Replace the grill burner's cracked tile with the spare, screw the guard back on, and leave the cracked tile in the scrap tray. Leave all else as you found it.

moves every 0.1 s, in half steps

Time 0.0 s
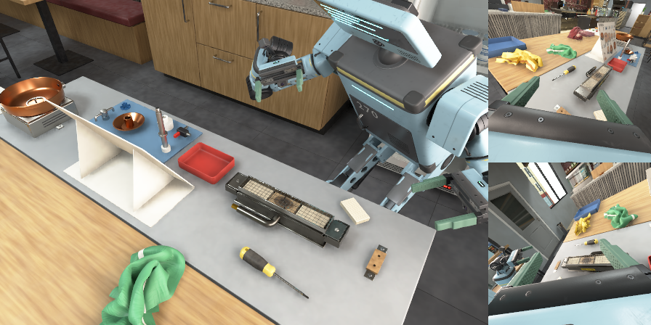C542 R522627461492515401407535513110e512678563 L595645374405530495499513599110e683696391

hold
R500496500e498488510 L500496500
R500484500e495464525 L500486500e506482499
R502470502e493440535 L502472500e511468498
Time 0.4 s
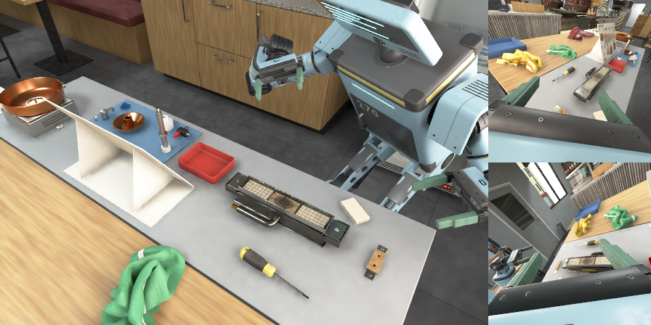C542 R522625461492515401407535512110e512674565 L595643374405530495499513599110e683694391

R502460502e495430534 L502460500e511456496
R500450502e496424528 L500450500500500502500e509448494
R498444500500500502500e496422522 L500444500e508444489
R500448500e498430518 L500450500e506448493
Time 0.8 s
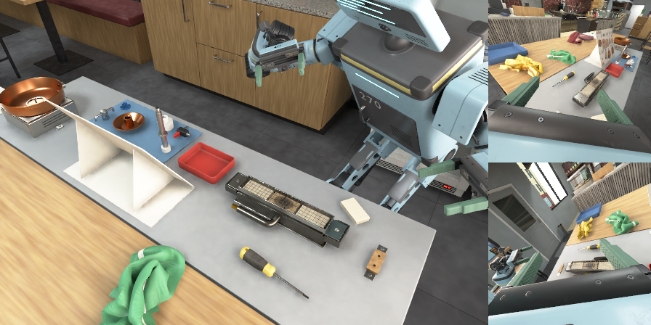C542 R523613461492515401407534512110e510658571 L595631374405529495499513599110e686684389

R500456500e503440517 L500456500e502456498
R500458502e505444515 L500458500e502458500
R500454502e503442513 L500454500e504454499
R500454500e505442513 L500456500e504454499
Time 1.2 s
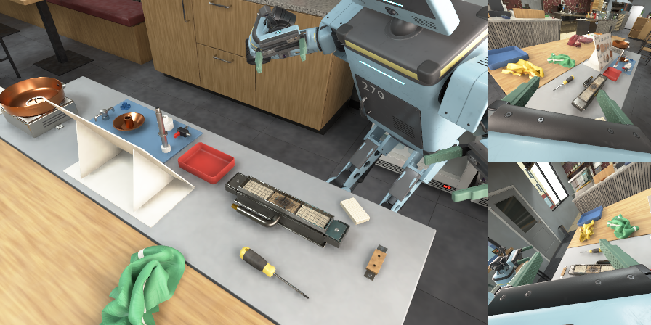C542 R523604462493515401407534512110e511645574 L595622374404529495499513599110e686673388

R500456500e505442513 L500456500e504456501
R500456500498500500500e507442516 L500456500e504454503
R500456500e507440516 L500456500e506452501
R498460502500502500500e509442516 L500460500e505456503
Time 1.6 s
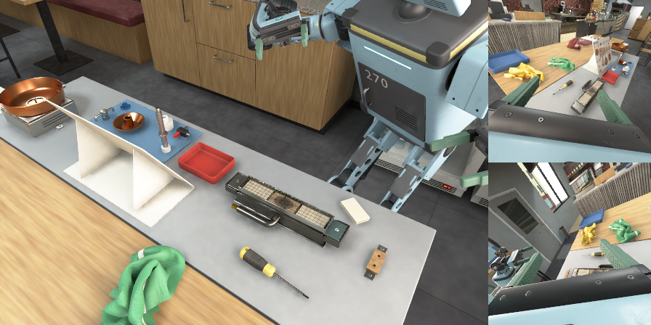C542 R523594462493514401407534512110e512633577 L595612374404529495498513599110e687663388

R498466500e511444517 L500466500e507460507
R498476500500500498500e514450519 L500476500e507466516
R498492500e511466517 L498490500500500498500e507478514
R498502500e504486509 L498500500e505490505
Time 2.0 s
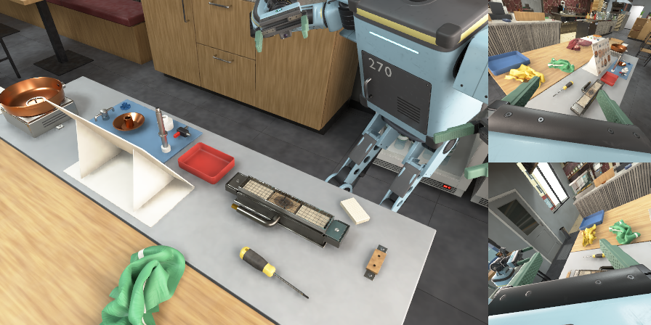C542 R523590461493515401407535512110e515622581 L595608374405530495499513599110e688656391

hold
R500498500
R500496500500500500500
R500498500
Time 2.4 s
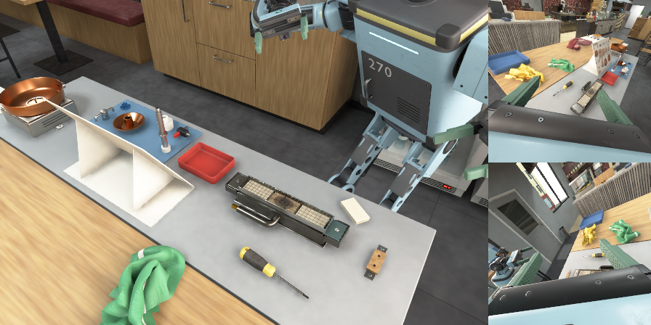C542 R522591461493515401407535512110e515622581 L595609374405530495499513599110e689656391

B503499504
L500500500 B511494515
B522489531
B534484547
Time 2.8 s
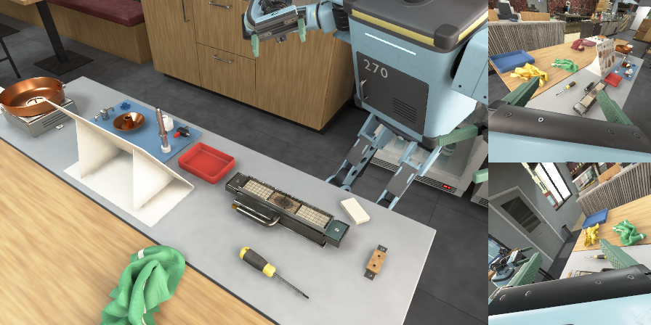C542 R519590454499515401407535507110e507622575 L597608371405530489492513599110e689656393

B543480559
B549478566
B551477569
B549478567
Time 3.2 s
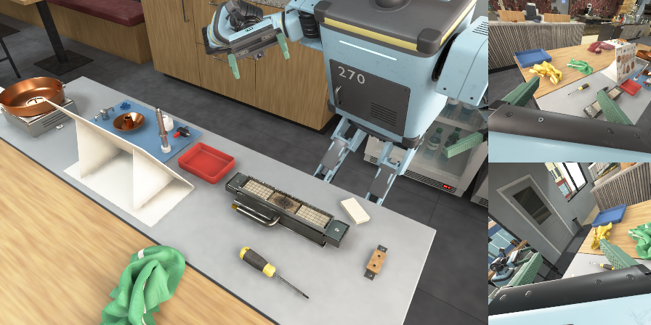C542 R508591428518515403407535488110e474622546 L601609362409530470473513595110e688656402

B545480563
B538483552
B528487538
B516492522
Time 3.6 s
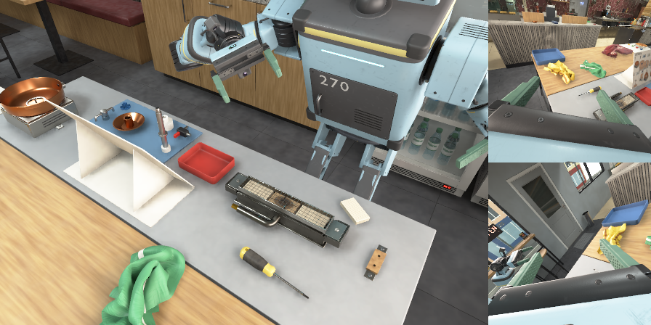C542 R504591408532515406410535475110e452622517 L605609356414530458460513591110e685656409

hold
hold
hold
hold
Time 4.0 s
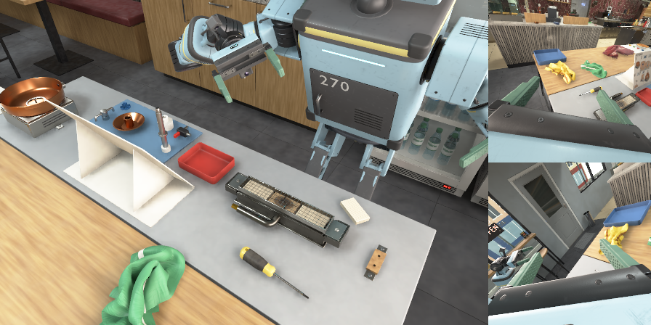C542 R505590408532515407410535474110e450622515 L606608356415530457459513590110e685656410

hold
hold
hold
R502508502515502475497 L479518502500506492496
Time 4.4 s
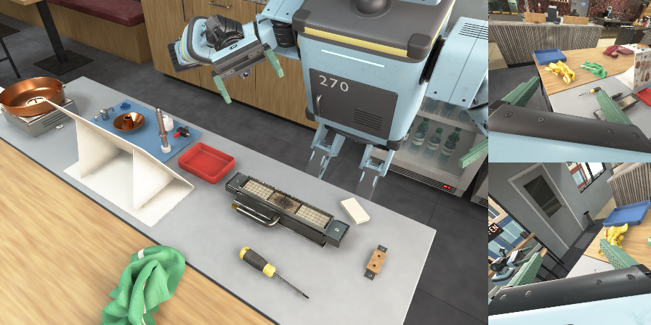C542 R505591408532515407411537475110e450622515 L605609356415530458460513591110e685656409

R499516504532504445493 L453538501499512484490
R497522505542508427500 L429554500501518478500
R497522505547510422495 L418562501501522474493
R499522506551514421500 L413568505500524471500
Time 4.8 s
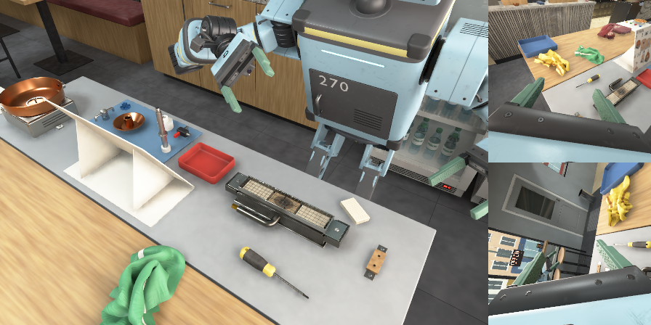C542 R504595409538526411443582500098e450624514 L590621356416546470476519595093e687649402

R499524506553516421496 L411570504500526471494e474460436
R498524508554520425500 L414568503501526474500e450478435
R496524507556522428496 L415566505501526476493e433492437
R498522508556524428500 L415566505501528476500e420506443
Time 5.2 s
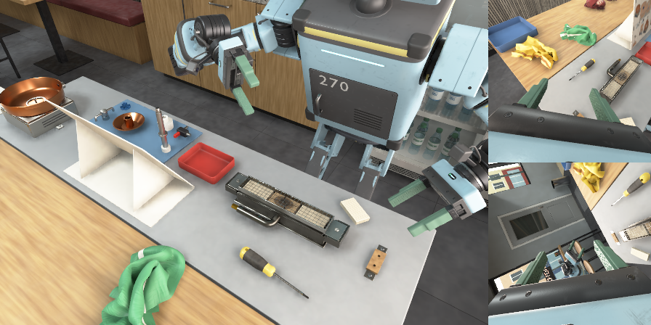C542 R503601411543539419497591542090e451624512 L572636357423562485498521598080e678643389

R498522508558528428496 L413566505501530476494e402516449
R496522507559530431500 L411566504501530476500
R496524507561534433495 L411568504503530476494
R496524507562536435500 L413566505504530478500
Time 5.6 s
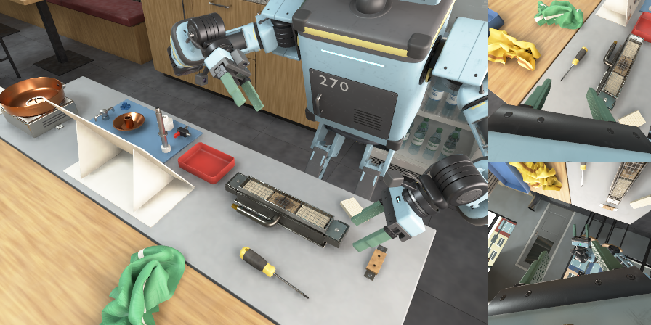C542 R503606412548550428550553569081e451623511 L553651358434575503524517596068e656646379

R496522507562538437496 L417564505504530480493
R498522508563542440500 L417566505504532480500
R498524510563544442496 L416566503504532480494
R496524509565546444500e497484495 L416564503504532480500
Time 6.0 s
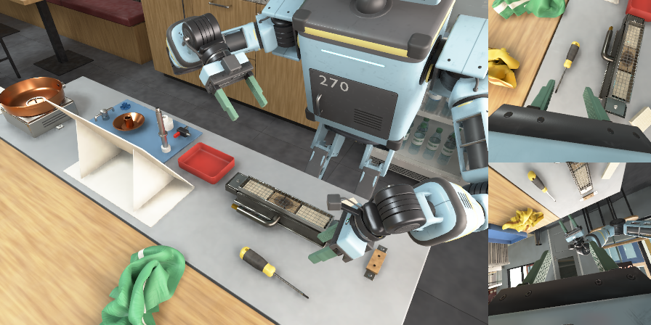C542 R502611414551560438581491558073e450621509 L534665358449583520548508588055e632646376

R496524509566548446496e497482493 L420560504506530483497
R496520509567550451500e498482491 L436548503505524487500
R496522507567550453495e498484489 L455534501504516491500
R498522508567554454500 L478520499503508496500
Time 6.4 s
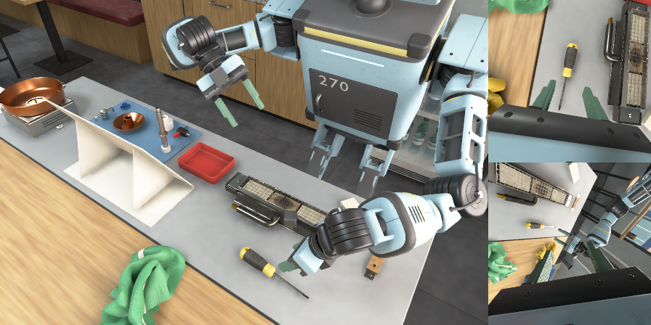C542 R501616416554568451581442509064e450617507 L522674359461587531562500579052e612642377

R498522510568554459500
R498516508558548467500 L500500498
R497514505546540477500
R497510504527524487500
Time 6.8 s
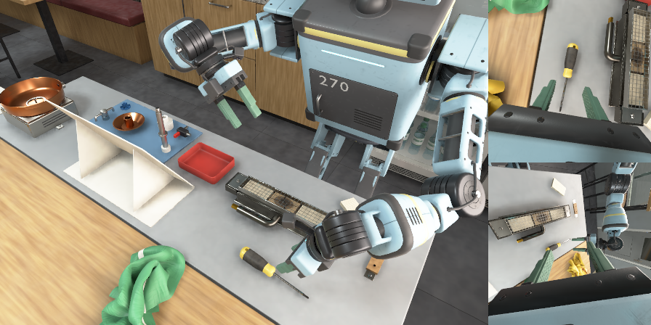C542 R501619417555574461562433459064e450615505 L522675359461586531562500578052e610642377

R500504502509508496497
R500500500500500498497
hold
hold
hold
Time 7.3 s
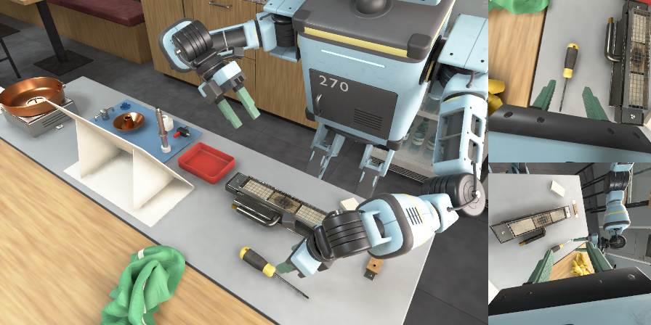C542 R501620417555574461560432457061e450615505 L522675359460586531562500579052e610642377

L491524506
L479550512
L472570517498500498500
L470570516498498500500
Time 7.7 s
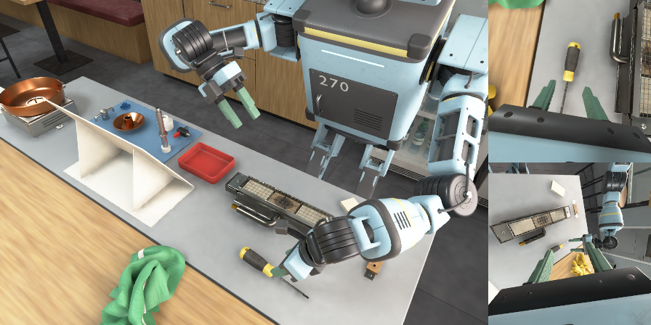C542 R501620417555574461560432458061e450615505 L518684361461587531562500579052e607644380

L476560518
L483546513
L483536511
L485532511
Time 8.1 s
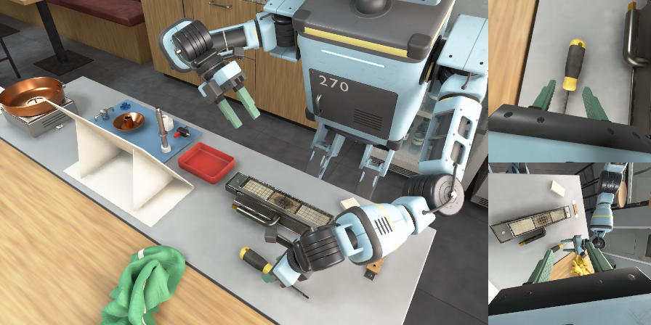C542 R501620417555574461560432458061e450615505 L514695364461587531561500579052e603647383

L490518508
L498506502
hold
L500500500500500500460
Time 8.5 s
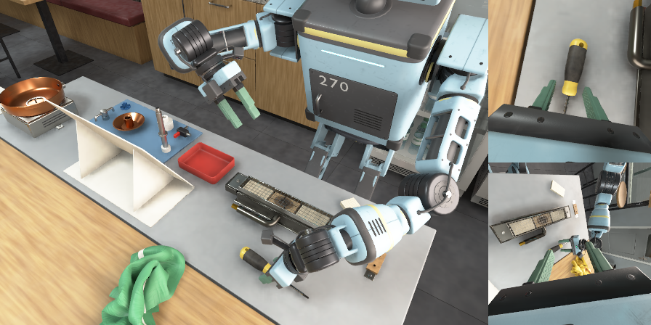C542 R501620417555574461560432458061e450615505 L512697365461587530561500579052e602647384

L500500500500500500460
L500500500500500500460
L500500500500500500470
hold
hold
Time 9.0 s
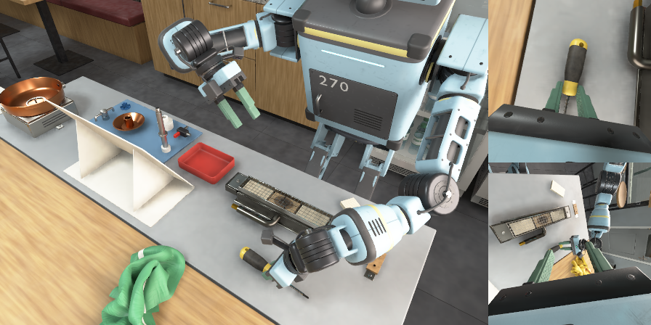C542 R501620417555574461560432458061e450615505 L512697365461587531561500579027e602647384

L500476500
L500448502
L502422511505500507500e517494489
L506410522510500512500e529504490
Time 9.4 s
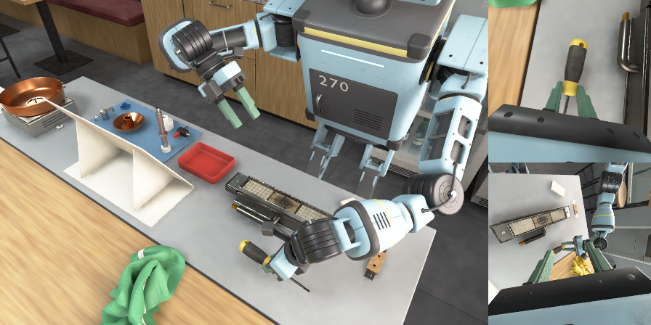C542 R501620417555574461560432458061e450615505 L512688366459586531561500579027e604646383

L511406535514498519500e540512492
L515408548519498524500
L517416557523498529500
R502504498 L518428563525498530500
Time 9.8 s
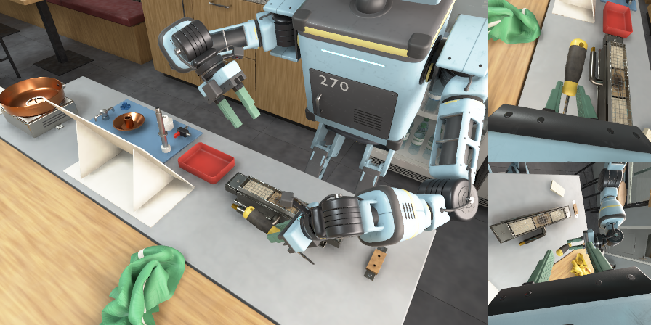C542 R501620417555574461560432458061e450615505 L515668375445573540560501580027e614650382

R517518489 L520436570528498534500
R533536478 L522444572529498539500
R548554465 L525450577530498541500
R553562460502500502500 L525454575529498539500e545562558
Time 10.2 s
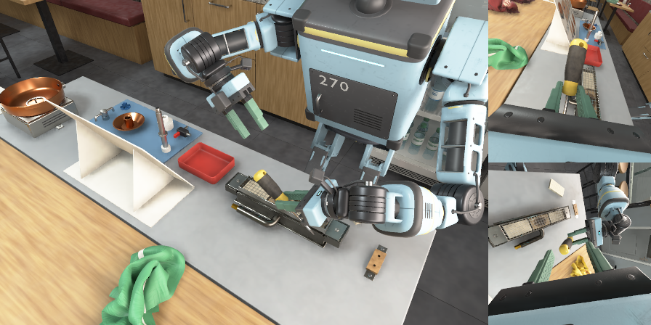C542 R507626413556574461560432458061e451618501 L520656391428546552558501581027e625662389

R550560463 L524464562523498529500e534552554
R543552470 L515474544516500522500
R536548475 L508486522508500512500
R533548476
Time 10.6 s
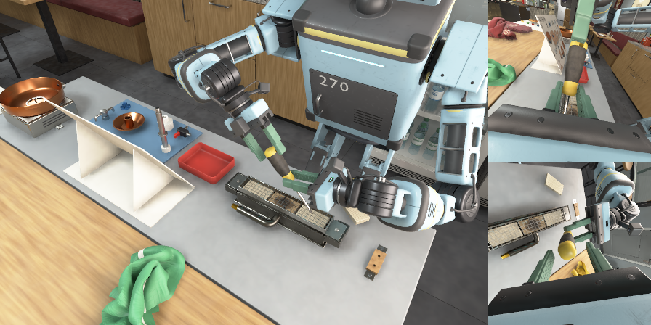C542 R517638406555574462561433457061e455624493 L524650401421527556558501582027e631670398

R529542477 L500500500
R524536482
R514520491
hold
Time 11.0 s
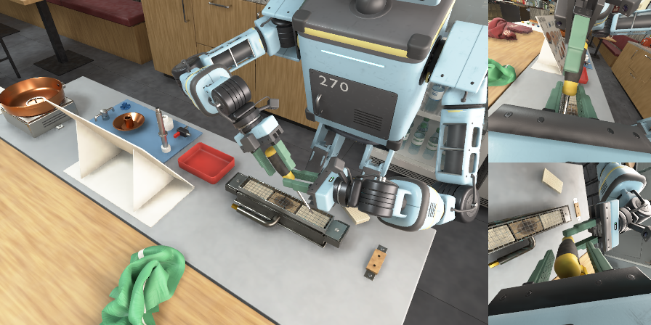C542 R522645402555574462561433457061e457628490 L524650401421527556558500582027e631670398

R500500500
hold
R500500500500500500493
R505504505502500502500e498490500
